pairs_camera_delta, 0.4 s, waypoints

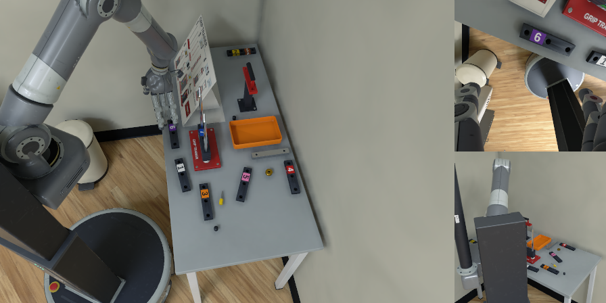R -286 -183 1388, -23 63 74, 50 73 -47, 152, tips 0 -92 176, 30 123 159, 0 91 178, -30 124 157. Base. Camera 1981, 3 -55 -84

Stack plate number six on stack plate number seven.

position x=+56 y=+82 z=+92 rotation rx=+4.5 ry=+20.8 rz=+7.8 thumb thumb_x=+0 thumb_y=+0 thumb_z=+0 index index_x=+0 index_y=+2 index_z=-2 middle middle_x=+0 middle_y=-1 middle_z=+0 ring ring_x=+0 ring_y=+0 ring_z=+0 | base forward=+0 left=+0 turn_left=+0.0
